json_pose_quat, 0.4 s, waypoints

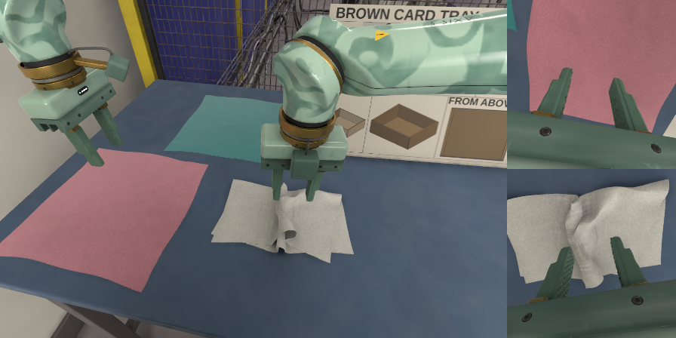R 533 9 60, 1 1 -100, 17 -98 0, 44. L 525 334 103, 1 -8 -100, -100 1 -1, 44. Base. Head 12 44. Camera 255 18 374, 70 15 -70, 21 -98 0
{"right": {"position": [0.533, 0.009, 0.060], "rotation": [0.002, -0.996, -0.087, -0.007], "gripper": 0.044}, "left": {"position": [0.525, 0.334, 0.103], "rotation": [0.024, 0.704, -0.709, 0.029], "gripper": 0.044}, "base": [0.000, 0.000, 0.000], "head": [0.211, 0.769]}

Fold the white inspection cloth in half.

{"right": {"position": [0.548, -0.019, 0.061], "rotation": [0.009, -0.955, -0.297, -0.012]}, "left": {"position": [0.539, 0.275, 0.093], "rotation": [0.021, 0.704, -0.709, 0.031]}}
